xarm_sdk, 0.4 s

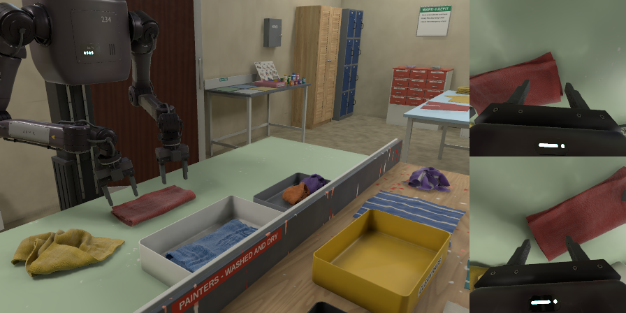R 284 -68 71, 8 16 -98, 36 91 18, 72. L 291 151 71, 5 0 -100, 36 93 2, 72. Base. Camera 1238 -671 562, -60 74 -31, 78 63 0
right.set_servo_cartesian([284.5, -68.1, 71.1, 169.4, 1.0, 158.1])
right.set_gripper_position(558)
left.set_servo_cartesian([291.3, 150.7, 70.6, 178.7, 2.6, 158.7])
left.set_gripper_position(557)
base.move(0.0, 0.0, 0.0)

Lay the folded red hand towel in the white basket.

right.set_servo_cartesian([300.6, -69.1, 61.4, 171.8, 0.5, 172.4])
left.set_servo_cartesian([307.1, 148.8, 62.5, 184.1, 1.3, 172.2])
